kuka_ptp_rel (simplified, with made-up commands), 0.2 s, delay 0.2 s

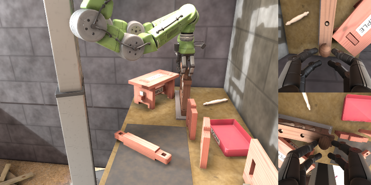R joints -16 -38 86 68 113 155 -133, 404 -105 234, 0 0 -100, -14 -99 0, 35, tips 19 -25 146, 18 26 146, -18 16 143, -18 -16 143. L joints -5 -5 71 46 121 147 106, 531 161 232, -1 0 -100, -95 33 1, 35, tips 18 25 146, 18 -26 147, -18 -15 143, -18 17 143. Torso joints 820. Base. Camera -31 -977 534, 22 90 -39, 97 -25 -2

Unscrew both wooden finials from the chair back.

R: PTP_REL {A1 -0.47, A2 3.45, A3 -3.63, A4 1.11, A5 -2.68, A6 3.03, A7 21.50}
R: GRIP(34.5)
R: SET_thumb({thumb_x 0.8, thumb_y 1.3, thumb_z 0.0})
R: SET_middle({middle_x 0.0, middle_y 1.3, middle_z 1.3})
L: PTP_REL {A1 -0.68, A2 0.37, A3 2.30, A4 -4.37, A5 2.55, A6 -3.39, A7 -20.24}
L: GRIP(34.2)
L: SET_thumb({thumb_x 1.0, thumb_y -1.7, thumb_z -0.1})
SET_torso({t1 1.1})
